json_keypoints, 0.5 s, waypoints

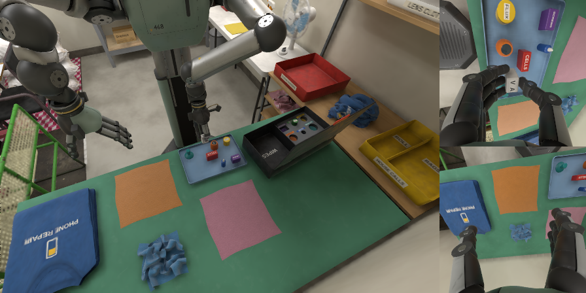R 514 -327 355, 0 1 -100, 0 100 1, 126, tips 0 -75 145, 23 74 147, 0 74 147, -23 74 147. L 390 14 113, 29 0 -96, 96 1 29, 19, tips 0 17 145, 23 -14 146, 0 -20 147, -23 -16 146. Base. Camera 955 -128 820, -55 21 -81, 35 94 0
{"right": {"points": [514.3, -327.3, 475.0, 514.5, -399.7, 354.7, 514.2, -253.6, 355.4], "thumb": [0.0, -75.3, 145.1], "index": [23.0, 73.6, 146.7], "middle": [0.0, 73.6, 146.7], "ring": [-23.0, 73.6, 146.7]}, "left": {"points": [354.6, 13.5, 227.8, 408.1, 14.2, 118.6, 371.0, 14.0, 107.3], "thumb": [0.0, 16.7, 144.6], "index": [23.0, -14.4, 145.6], "middle": [0.0, -19.8, 146.8], "ring": [-23.0, -15.9, 145.7]}, "base": [0.0, 0.0, 0.000]}

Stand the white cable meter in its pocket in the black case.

{"right": {"points": [514.7, -325.4, 475.5, 514.9, -398.0, 355.3, 514.6, -251.9, 355.8]}, "left": {"points": [363.9, 121.2, 255.7, 410.3, 124.2, 144.5, 387.6, 123.2, 137.5], "thumb": [0.0, 11.7, 143.6], "index": [23.0, -15.1, 145.6], "middle": [0.0, -10.9, 144.0], "ring": [-23.0, -14.9, 145.2]}}
